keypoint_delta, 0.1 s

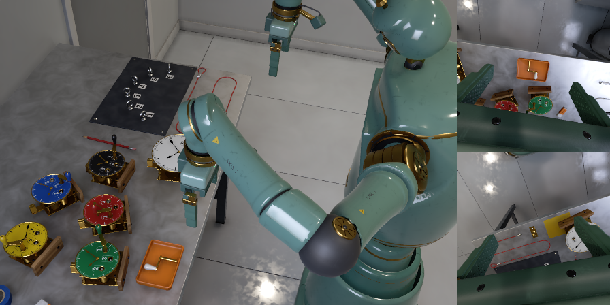R 164 677 1038, 0 100 0, -33 0 -94, 110. L -15 737 617, 0 100 0, -30 0 -95, 110. Camera 1009, 4 70 71, 100 -5 0

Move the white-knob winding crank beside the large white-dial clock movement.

R500500500 L452526500507499497494499501
